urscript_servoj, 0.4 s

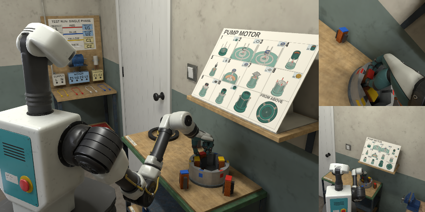R joints 36 -1 98 -24 -93 24, 585 -289 96, 6 -6 -100, 84 -54 9, 28, tips 15 25 124, 24 68 125, 6 68 125, -10 43 56, -22 42 51. Torso joints 326. Base. Camera -445 -608 693, 84 43 -33, 45 -89 -1
servoj([0.6291, -0.0262, 1.7037, -0.4157, -1.6223, 0.4144])
rq_move(181)
set_thumb([0.015, 0.025, 0.124])
set_index([0.024, 0.068, 0.125])
set_middle([0.006, 0.068, 0.125])
set_ring([-0.010, 0.043, 0.056])
set_little([-0.022, 0.042, 0.051])
set_torso([0.326])
set_base([0.000, 0.000, 0.0000])

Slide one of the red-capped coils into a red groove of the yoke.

rq_move(146)
set_thumb([0.015, 0.019, 0.124])
set_index([0.024, 0.074, 0.125])
set_middle([0.006, 0.075, 0.125])
set_ring([-0.010, 0.041, 0.059])
set_little([-0.022, 0.040, 0.054])
